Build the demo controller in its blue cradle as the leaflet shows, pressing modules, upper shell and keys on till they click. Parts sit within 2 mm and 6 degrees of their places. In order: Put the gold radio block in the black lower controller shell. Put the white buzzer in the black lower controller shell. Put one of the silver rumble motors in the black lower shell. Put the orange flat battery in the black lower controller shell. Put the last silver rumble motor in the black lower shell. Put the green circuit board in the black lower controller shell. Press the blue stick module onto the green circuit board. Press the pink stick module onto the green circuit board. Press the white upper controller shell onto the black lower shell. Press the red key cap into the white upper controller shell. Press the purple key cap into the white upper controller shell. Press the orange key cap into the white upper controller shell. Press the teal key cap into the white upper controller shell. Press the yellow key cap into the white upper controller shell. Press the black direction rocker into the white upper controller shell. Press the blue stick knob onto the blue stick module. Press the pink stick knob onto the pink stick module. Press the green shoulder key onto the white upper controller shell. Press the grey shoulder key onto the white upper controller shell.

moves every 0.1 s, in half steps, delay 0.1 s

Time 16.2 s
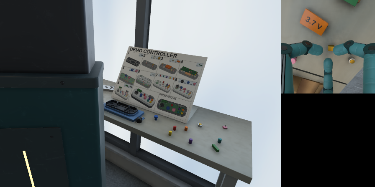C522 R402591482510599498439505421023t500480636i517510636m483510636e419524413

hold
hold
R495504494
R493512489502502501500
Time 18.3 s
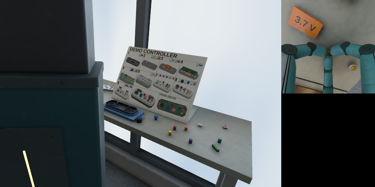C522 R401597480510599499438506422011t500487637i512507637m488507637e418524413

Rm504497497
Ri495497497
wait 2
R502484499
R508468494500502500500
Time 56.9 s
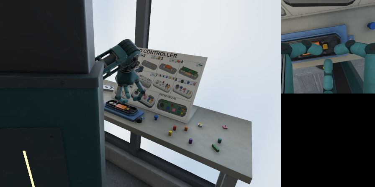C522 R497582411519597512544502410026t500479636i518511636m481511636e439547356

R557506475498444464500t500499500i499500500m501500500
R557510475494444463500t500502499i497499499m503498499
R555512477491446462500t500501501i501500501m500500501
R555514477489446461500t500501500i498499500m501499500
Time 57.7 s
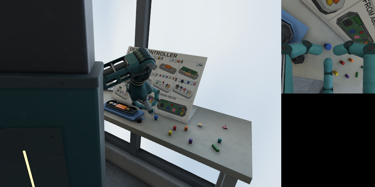C522 R519586402550583526584461463023t500479636i517510636m483510636e444548360

R542510483469448472500
R542508483466450473500
R540508485463450477500
R539506487462450480500
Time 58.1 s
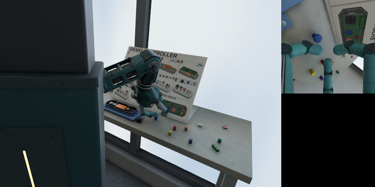C522 R528588398556578528580441506024t500479637i517510636m483510636e449548362

R539504489461450482500
R539504489460450486500
R538502491457450489500
R540498491458448494500
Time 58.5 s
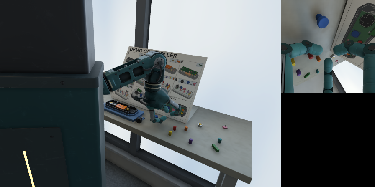C522 R536589396555579526563440549024t500479637i517510636m483510636e455548364

R540498493459448496500
R542496494458448500500
R543494496459448505500
R544492499462448508500
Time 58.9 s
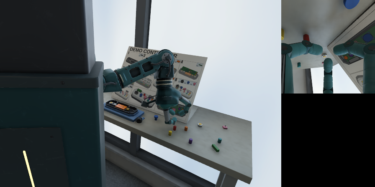C522 R544588394547586521536459584024t500479637i517510636m483510636e464547369

R545492497463448512500
R545490497464446514500
R544490499468446516500
R544492499471446519500
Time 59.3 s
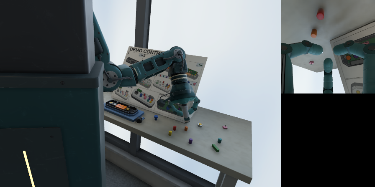C522 R553587393532594514503485599024t500479637i517510636m483510636e475543374

R546496499473444521500
R544498500477444522500
R542502500479444523500
R538510499484444520500
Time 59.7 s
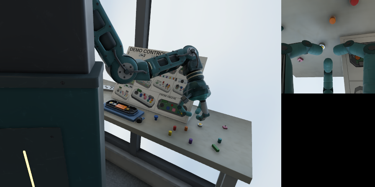C522 R562586393513599505465500594024t500479637i517510636m483510636e487537379

R532518499489446517500
R520522497495458511500
R511522497498470506500
hold
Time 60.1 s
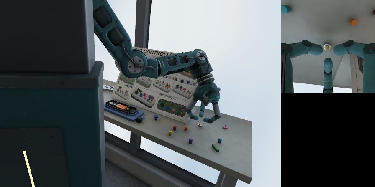C522 R567590392501600500435501576024t500479637i517510636m483510636e495533381

R500504500
hold
R499502502500500500500
R500500500
R500500500
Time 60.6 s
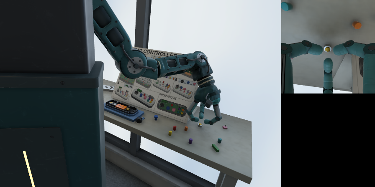C522 R568592392500600500432500574024t500479637i517510636m483510636e495533381

R500500500
R502506507
R503510509
R504518507
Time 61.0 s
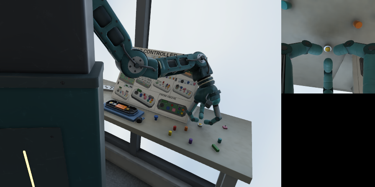C522 R568592393500600500432500574024t500479637i517510636m483510636e495532381

R501522502
R499522502
R500516500
R500508500
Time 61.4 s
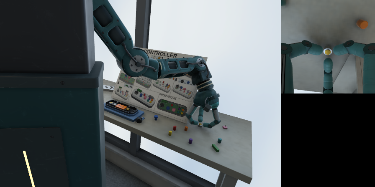C522 R568597394500600500432500574024t500479637i517510636m483510636e496532382

hold
hold
R500500500t500505500i496498500m504498500
hold
Rt500505500i496497500m504498500
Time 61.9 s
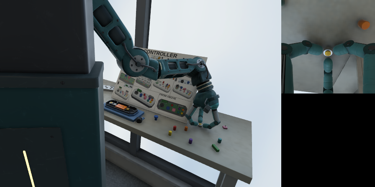C522 R568597394500600500432500574022t500481637i517510637m483510636e496532382

Rt500504500i496497500m504498500
Rt500504500i496497500m504498500
Rt500504500i498499500m504498500
Rt500501499i497499498m502499498
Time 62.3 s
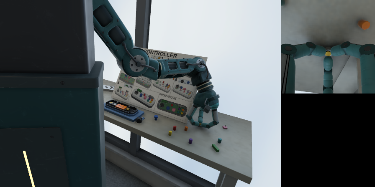C522 R568597394500600500432500574012t500486637i512507637m487507637e496532382

Rt500502497i495497496m505497496
Rt500503496i494497495m506497495
Rt500503497
Rt500503498
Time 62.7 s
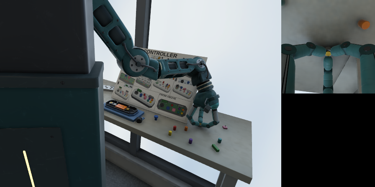C522 R568597394500600500432500574012t500486636i512507637m487507637e496532382

hold
hold
R499488496500498500500
R497472489502494501500
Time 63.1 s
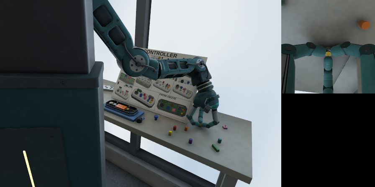C522 R568597394500600500432500573012t500486636i512507637m487507637e496532382

R482456470502482501500
R463448456502468501500
R432454461500456500500
R411464482500450500500
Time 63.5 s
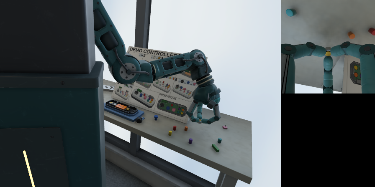C522 R563588387500600501421499562012t500486636i512507637m487507637e490537377

R398476505500450500500
R399486522500452500500
R400494535500454500500
R402498542499456502500
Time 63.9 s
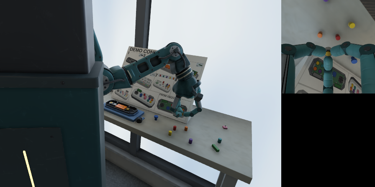C522 R543583389501600500405501531012t500486636i512507637m487507637e470545370

R405500547499456502500
R404502549501458502500
R404502549502458501500
R403502546500458500500
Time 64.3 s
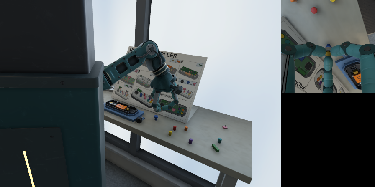C522 R523583398500600500400500501012t500486636i512507637m487507637e455548365

R402502542499456502500
R404504536501454502500
R418510530501456502500
R435518522501460502500
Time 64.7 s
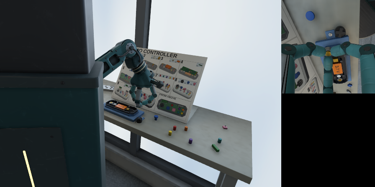C522 R503584406501600500405501469012t500486636i512507637m487507637e444548357

R461524513501472502500
R484524506502486501500
hold
hold
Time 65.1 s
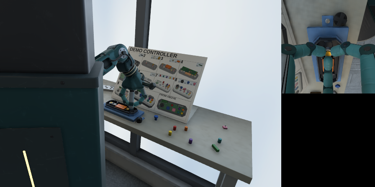C522 R496588409500600500411500454012t500486636i512507637m487507637e440547351

hold
R500510500t500502499m506497495
R500520500
R500520500
R500514500
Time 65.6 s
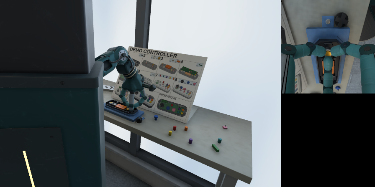C522 R496590409500600500411500454012t500486636i512507637m487507636e440547351

R500510500
hold
R501502498
hold
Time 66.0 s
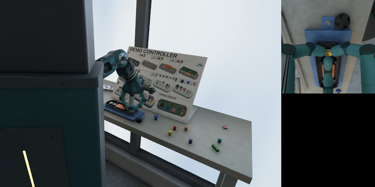C522 R496593409500600500411500454012t500486636i512507637m487507636e440547350

R500500500
hold
Ri495498497m505498497
Rt500501500i498499499m502499499
Rt500499500i501500500m499500500
Rt500498500i501501500m499501500
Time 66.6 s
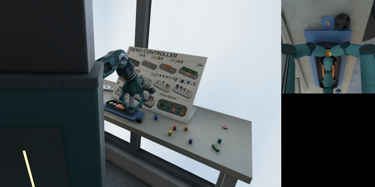C522 R497593409500600501411500454012t500486637i512507637m487507636e439547350

Rt500497500i502501500m498501500
Rt500497500i503502500m498501500
hold
hold
hold
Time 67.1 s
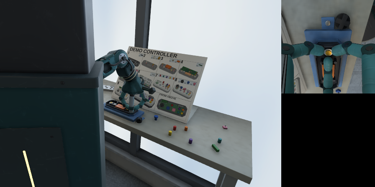C522 R497593409500600501411500454018t500482637i515509636m485509636e439547350

hold
R500496500
R500490500
R500486500
R500482500
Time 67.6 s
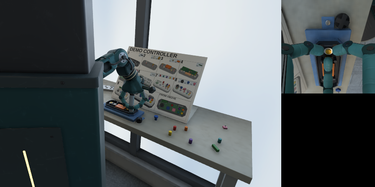C522 R497591409500600501411500454019t500482637i516509637m485509636e440547350

R500482500
R500488500
hold
hold
